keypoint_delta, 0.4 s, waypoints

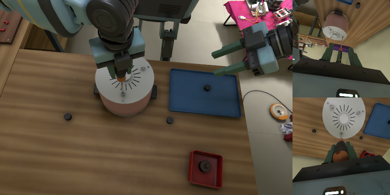R -38 441 265, 0 100 0, 94 0 35, 33. L 217 406 279, -71 71 3, -6 -1 -100, 46. Base. Camera 730, 6 92 40, 100 -7 0

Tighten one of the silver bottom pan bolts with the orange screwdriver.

R500509500531501511469501490 L500500500500500500500499500 B500500500
